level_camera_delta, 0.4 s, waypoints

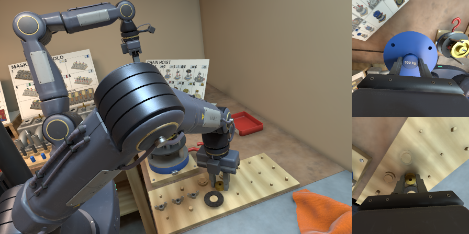R 56 495 494, 0 100 0, 88 0 -48, 28. L -189 212 892, 0 100 0, 28 0 -96, 43. Base. Camera 525, -7 45 89, 99 16 0

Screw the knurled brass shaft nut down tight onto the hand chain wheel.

R483409516500456500472 L500498500500500500490 B500500500
